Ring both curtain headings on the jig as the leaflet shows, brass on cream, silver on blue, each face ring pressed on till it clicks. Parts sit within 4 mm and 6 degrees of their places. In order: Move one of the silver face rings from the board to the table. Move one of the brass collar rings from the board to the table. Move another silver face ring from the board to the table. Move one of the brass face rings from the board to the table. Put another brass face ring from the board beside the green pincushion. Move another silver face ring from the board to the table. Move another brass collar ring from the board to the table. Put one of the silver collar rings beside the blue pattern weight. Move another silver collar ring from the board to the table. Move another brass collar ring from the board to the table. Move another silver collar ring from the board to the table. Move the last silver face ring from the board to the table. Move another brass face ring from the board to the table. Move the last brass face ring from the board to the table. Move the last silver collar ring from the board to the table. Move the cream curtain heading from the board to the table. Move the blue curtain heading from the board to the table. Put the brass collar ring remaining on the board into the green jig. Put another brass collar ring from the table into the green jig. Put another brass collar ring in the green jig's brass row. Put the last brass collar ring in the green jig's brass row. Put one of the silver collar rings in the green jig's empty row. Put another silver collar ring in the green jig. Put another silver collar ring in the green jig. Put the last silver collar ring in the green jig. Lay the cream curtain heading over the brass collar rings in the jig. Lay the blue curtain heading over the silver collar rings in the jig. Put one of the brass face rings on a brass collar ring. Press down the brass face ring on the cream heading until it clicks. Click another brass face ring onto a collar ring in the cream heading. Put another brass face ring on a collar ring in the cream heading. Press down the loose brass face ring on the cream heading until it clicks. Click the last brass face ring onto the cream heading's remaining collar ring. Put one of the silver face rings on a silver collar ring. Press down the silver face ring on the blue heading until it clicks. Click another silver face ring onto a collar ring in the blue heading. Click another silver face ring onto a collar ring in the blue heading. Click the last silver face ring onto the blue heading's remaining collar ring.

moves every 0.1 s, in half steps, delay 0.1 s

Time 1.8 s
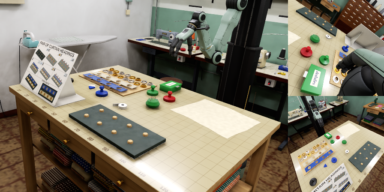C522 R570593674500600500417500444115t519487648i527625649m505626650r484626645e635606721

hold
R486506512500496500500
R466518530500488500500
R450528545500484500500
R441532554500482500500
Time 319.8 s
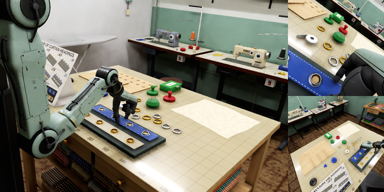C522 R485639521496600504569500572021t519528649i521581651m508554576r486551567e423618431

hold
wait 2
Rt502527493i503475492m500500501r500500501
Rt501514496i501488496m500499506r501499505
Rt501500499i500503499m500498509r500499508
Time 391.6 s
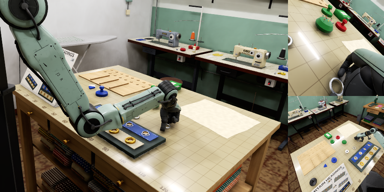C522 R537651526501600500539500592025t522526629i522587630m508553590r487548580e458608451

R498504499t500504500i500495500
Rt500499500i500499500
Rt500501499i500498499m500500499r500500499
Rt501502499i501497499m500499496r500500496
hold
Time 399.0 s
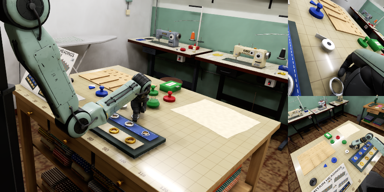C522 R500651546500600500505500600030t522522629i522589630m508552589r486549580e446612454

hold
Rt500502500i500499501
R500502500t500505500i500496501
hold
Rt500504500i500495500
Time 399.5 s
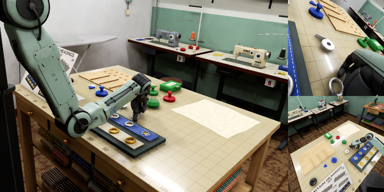C522 R500651546500600500505500600025t522526629i522587630m508552589r486549580e446612454

Rt500504500i501495500
Rt500500499i500499500
Rt500501499i500499499m500500499r500500499
Rt500502499i500497499m500500496r500500496
hold
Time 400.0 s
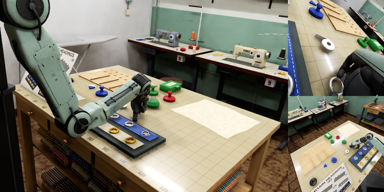C522 R500651546500600500505500600023t522527628i522585630m508552588r486549578e446612454

Rt500503500i500496500m500500496r500500496
Rm500500496r500500497
Rm500500496r500500497
Rm500500496r500501497
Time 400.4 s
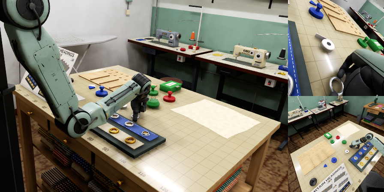C522 R500651546500600500505500600022t522527629i522585630m508552582r487549573e446612454

R500498500
R500470500m500501497r500501497
R501436498t501504499i501496499r500501498
R503416490t501504499m500501498r500501498
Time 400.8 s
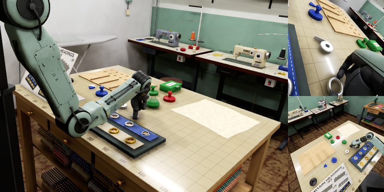C522 R500642546500600500505500600022t522527629i523584630m508553579r486550570e447611455

R505414476
R512436449499502502500i500496499
R519462423
R523484408499502502500
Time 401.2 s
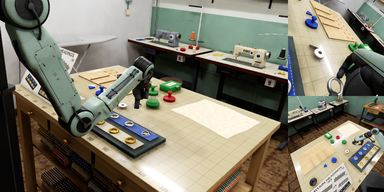C522 R503630535500600501506499600022t523528629i523584631m508554578r486551569e449611453

R523496403499504502500
R523502403497504500500
R523504403497504500500
R523508403499504502500
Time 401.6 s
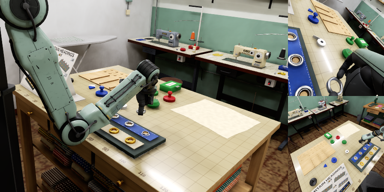C522 R508630512500600501509499600022t523528629i523584631m508554578r486551569e446614443

R524510406499504502500
R519510420
R515510439497502500500
R507508466
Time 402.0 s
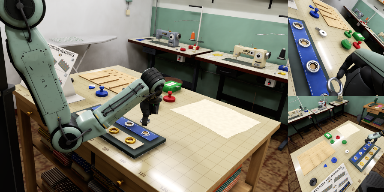C522 R512632497500600501511499599022t523528629i523584631m508554578r486551569e443615437

R503502490
hold
R500500500498500499500t500503499i501498499m500499502r500500501
R501504498i501497499m500499503r500499502
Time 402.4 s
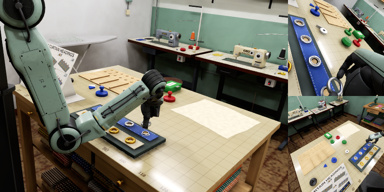C522 R512632495500600500512500599022t523528629i523584631m508553579r486551570e443615437

R503522500t500506498i501494498m500500502
R504542501t500508497i501492497m500501499r500500499
R503546500m500501497r500501498
R500538500t500509497i501491497
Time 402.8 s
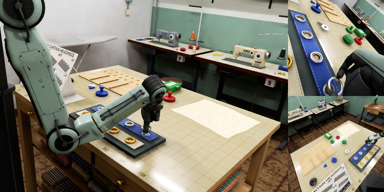C522 R513639495500600500511500599022t523528629i523584631m508554579r486550570e441616436

R500526500t500508497i501492497m500500498r500501498
R498518499m500500498
R500516500t501509498i502491497
R500518500t501511497i502490497
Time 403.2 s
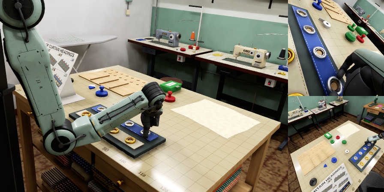C522 R513643495500600500511500599022t523528629i523584630m508554576r486551568e439616435

R499522502t501513496i502488496
R499522502t501514496i502487496
R499512502t501516495i502485495
R499504502t501517495i502484495
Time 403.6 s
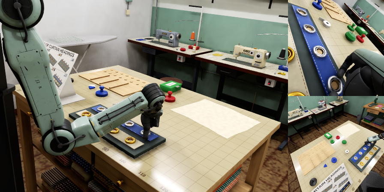C522 R513644495500600500511500599022t523528629i523583630m508554576r486551568e439616435

R499502502
Rt501518494i503484494
hold
hold
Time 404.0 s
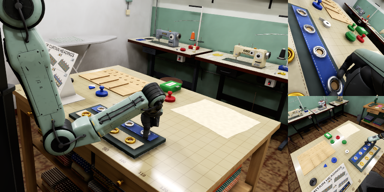C522 R513644495500600500511500599022t523528629i523583630m508554576r486551568e439616435

Rt500509497i501492497
R499502502t500500499i499500500
R499500502t500499500
Ri500501500
R499498502t500499500i500502500
R498494499t500498500i500502500
R500478500t499494501i499505500m500500501r500500501
